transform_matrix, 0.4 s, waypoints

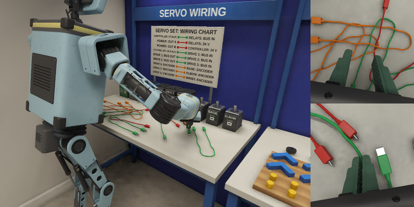R 451 -432 21, 41 28 -87, 57 -82 0, 4. L 393 66 194, 27 -14 -95, -47 -88 0, 34. Base. Camera -543 -988 566, 73 60 -34, 64 -77 2
right matrix: 0.713 0.569 0.409 0.451 0.494 -0.822 0.283 -0.432 0.497 0.000 -0.868 0.021; gripper: 0.004
left matrix: 0.840 -0.473 0.265 0.393 -0.451 -0.881 -0.142 0.066 0.301 -0.001 -0.954 0.194; gripper: 0.034
base: 0.000 0.000 0.000

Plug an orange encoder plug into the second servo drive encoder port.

right matrix: 0.714 0.569 0.409 0.449 0.494 -0.823 0.282 -0.434 0.497 0.001 -0.868 0.041; gripper: 0.020
